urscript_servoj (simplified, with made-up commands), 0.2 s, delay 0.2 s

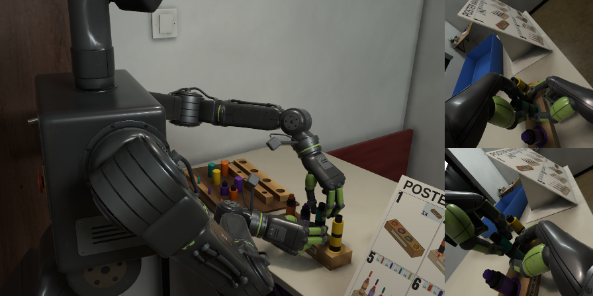R joints 37 -12 -80 64 138 99 -2, 525 86 822, 94 21 -28, 22 -98 0, 17, tips 15 30 125, 24 62 125, 7 62 125, -10 43 56, -22 41 51. L joints 69 36 -74 87 87 -58 -25, 529 89 867, 0 0 -100, -37 93 0, 16, tips 16 -32 124, 24 -61 125, 6 -65 125, -10 -41 58, -21 -39 53. Torso joints 391. Base. Camera -63 -747 1405, 35 87 -36, 93 -37 2
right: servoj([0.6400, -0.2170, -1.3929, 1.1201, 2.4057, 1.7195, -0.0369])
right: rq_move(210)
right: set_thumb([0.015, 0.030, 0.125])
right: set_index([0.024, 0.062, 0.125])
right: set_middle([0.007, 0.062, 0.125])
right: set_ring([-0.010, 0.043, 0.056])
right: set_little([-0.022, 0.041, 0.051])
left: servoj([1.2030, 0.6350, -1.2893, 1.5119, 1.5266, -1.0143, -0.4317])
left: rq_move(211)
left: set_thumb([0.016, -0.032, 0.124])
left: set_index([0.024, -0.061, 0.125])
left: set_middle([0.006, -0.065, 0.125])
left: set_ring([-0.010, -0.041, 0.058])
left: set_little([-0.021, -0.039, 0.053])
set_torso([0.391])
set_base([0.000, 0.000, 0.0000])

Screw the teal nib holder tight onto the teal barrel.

right: servoj([0.6396, -0.2161, -1.3932, 1.1229, 2.4053, 1.7205, -0.0378])
right: rq_move(249)
right: set_thumb([0.019, 0.060, 0.113])
right: set_index([0.022, 0.048, 0.120])
right: set_middle([0.005, 0.045, 0.117])
right: set_ring([-0.011, 0.042, 0.056])
right: set_little([-0.021, 0.042, 0.052])
left: servoj([1.2612, 0.3763, -1.2356, 1.0031, 1.8489, -1.5045, -1.4389])
left: rq_move(251)
left: set_thumb([0.015, -0.048, 0.119])
left: set_index([0.022, -0.053, 0.123])
left: set_middle([0.006, -0.056, 0.122])
left: set_ring([-0.010, -0.042, 0.056])
left: set_little([-0.021, -0.040, 0.051])
set_base([0.000, 0.000, 0.0002])
